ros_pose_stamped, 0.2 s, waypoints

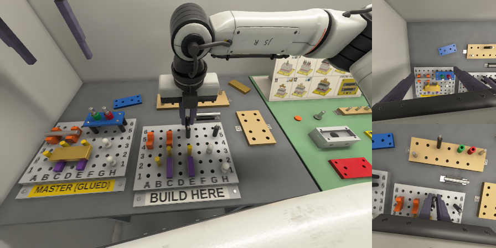R 420 -79 921, 16 -3 -99, -14 -99 0, 15. L 570 234 1087, 0 0 -100, 0 -100 0, 128. Base. Head -12 51. Camera 144 -16 1254, 61 -13 -78, -21 -98 0
right_pose: {position: {x: 0.4202, y: -0.0795, z: 0.9209}, orientation: {x: 0.994, y: -0.071, z: 0.079, w: 0.007}}
right_gripper: {position: 0.0148}
left_pose: {position: {x: 0.5704, y: 0.2338, z: 1.0867}, orientation: {x: -1.000, y: 0.000, z: 0.000, w: 0.000}}
left_gripper: {position: 0.1280}
base: {forward: 0.0000, left: 0.0000, turn_left: 0.000}
head: {pan: -0.210, tilt: 0.894}

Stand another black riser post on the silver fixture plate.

right_pose: {position: {x: 0.4202, y: -0.0795, z: 0.9179}, orientation: {x: 0.994, y: -0.071, z: 0.080, w: 0.007}}
right_gripper: {position: 0.0000}
left_pose: {position: {x: 0.5707, y: 0.2337, z: 1.0869}, orientation: {x: -1.000, y: 0.000, z: 0.000, w: 0.000}}
